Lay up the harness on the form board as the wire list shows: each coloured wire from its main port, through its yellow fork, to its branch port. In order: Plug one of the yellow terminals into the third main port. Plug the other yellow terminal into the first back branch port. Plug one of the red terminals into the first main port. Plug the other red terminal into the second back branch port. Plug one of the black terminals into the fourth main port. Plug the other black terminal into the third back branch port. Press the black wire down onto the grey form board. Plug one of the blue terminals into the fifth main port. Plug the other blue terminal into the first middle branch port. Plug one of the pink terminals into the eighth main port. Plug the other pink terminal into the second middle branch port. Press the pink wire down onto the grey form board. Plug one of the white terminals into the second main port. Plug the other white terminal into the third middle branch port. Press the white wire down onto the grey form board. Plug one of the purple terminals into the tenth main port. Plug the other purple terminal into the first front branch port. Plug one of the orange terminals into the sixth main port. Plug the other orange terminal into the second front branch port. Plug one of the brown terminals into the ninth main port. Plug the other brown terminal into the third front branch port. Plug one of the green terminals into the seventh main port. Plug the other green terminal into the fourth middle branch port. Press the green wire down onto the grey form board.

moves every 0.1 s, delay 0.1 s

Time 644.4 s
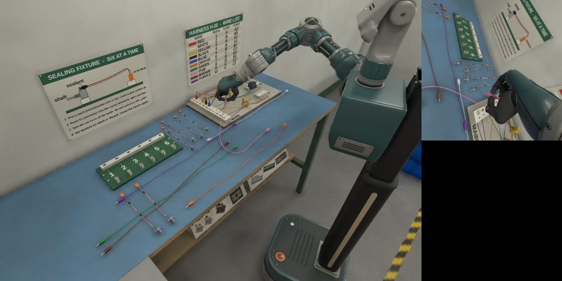C541 R519659504496597524400496500000t518536606i519555608m507546562r490543556l478542551e613597540

R504512550511491497500
R504510541509493498500t503521486
R502506523506495499500
R502502508
Rt503517489i504483488r500500499
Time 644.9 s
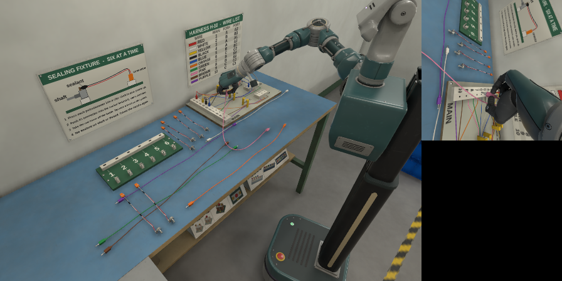C541 R521665525496593538401501487000t518537606i519555607m507546562r490543556l478542551e620599542

Rt502513493i503487492m500500499r500501498l500501499
Rt502509496i502491495
Rr500500499
Rm500500501r500500501l501500501
hold
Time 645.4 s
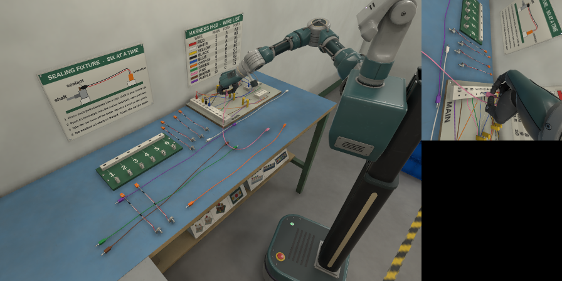C541 R521665525496593538401501487000t518536606i520555608m507546561r490544554l478543550e620599542

hold
hold
hold
hold
R498505501506494504500
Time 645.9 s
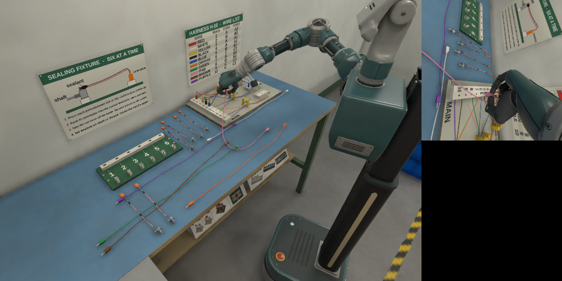C541 R521665525496593538401501487000t518536606i520555608m507546562r490544556l478543551e620599542

R495511503512489508500
R495515505515486510500t501511494i501489493m500499500r500499500l500499500
R494514504515485511500t502510495i501490494
R494514504516484511500t501511494i501489493
R494515505516485511500t502513492i501487491
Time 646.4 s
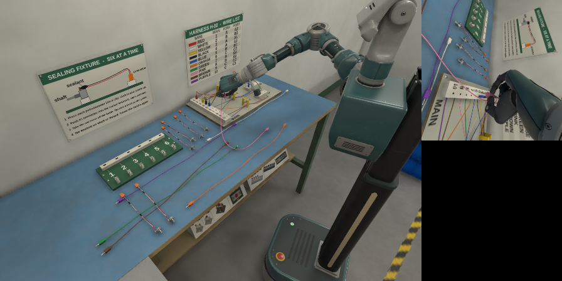C541 R518670528475581553406493466000t519536606i521555608m507545562r490543556l478542551e623607544

R494514505516485511500t502516491i500485489
R494514505515485511500t502513493i500487491
R494514505515485511500t503516491i502485490
R495514505515486510500t503518489i503483488e511525501
R497509503510491507500t503520487i503481486e506516500
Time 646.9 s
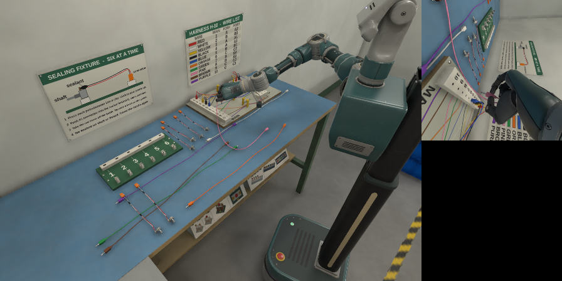C541 R513677531447558562420490441000t518536606i519556608m507545562r490543556l478542551e628619545

Ri504482486e503507500
Rt502516491i503486490m500501499r500501499l500501499
Rt502511494i502490493
Rt502510495i502490494
Rl501500500
